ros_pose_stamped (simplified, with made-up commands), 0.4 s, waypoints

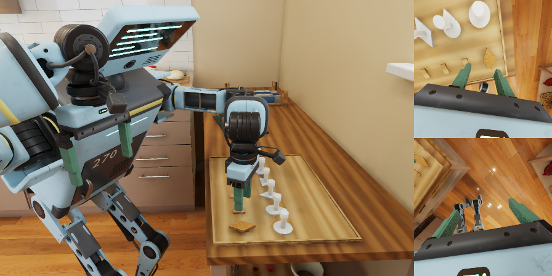R 378 -261 296, 0 0 -100, 0 -100 0, 110. L 547 15 96, 0 1 -100, 6 -100 -1, 52. Base. Camera 784 -570 549, -46 79 -40, 87 50 -2
right_pose: {position: {x: 0.3782, y: -0.2612, z: 0.2958}, orientation: {x: -1.000, y: 0.001, z: 0.000, w: 0.000}}
right_gripper: {position: 0.1100}
left_pose: {position: {x: 0.5470, y: 0.0154, z: 0.0955}, orientation: {x: -1.000, y: -0.028, z: -0.002, w: 0.006}}
left_gripper: {position: 0.0524}
base: {forward: 0.0000, left: 0.0000, turn_left: 0.000}

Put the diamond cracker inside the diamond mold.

right_pose: {position: {x: 0.3782, y: -0.2609, z: 0.2957}, orientation: {x: -1.000, y: 0.001, z: 0.000, w: 0.001}}
left_pose: {position: {x: 0.5553, y: 0.0016, z: 0.0810}, orientation: {x: -1.000, y: -0.027, z: -0.005, w: 0.003}}
base: {forward: 0.0002, left: 0.0000, turn_left: 0.000}
